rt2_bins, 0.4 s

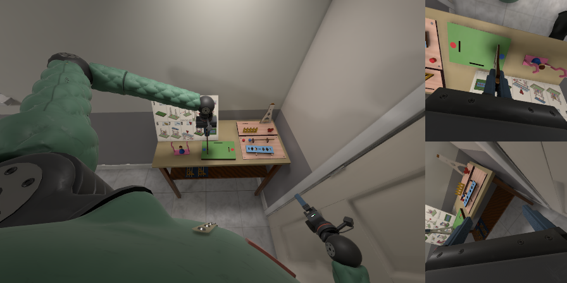R 456 -298 115, 77 29 -57, -12 -81 -58, 110. L 624 282 181, 0 0 -100, -40 92 0, 6. Base. Head 23 52. Camera 124 30 819, 57 24 -79, 39 -92 0

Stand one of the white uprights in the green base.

0 128 128 128 128 128 128 0 128 128 124 128 128 128 254 128 128 128 128 128
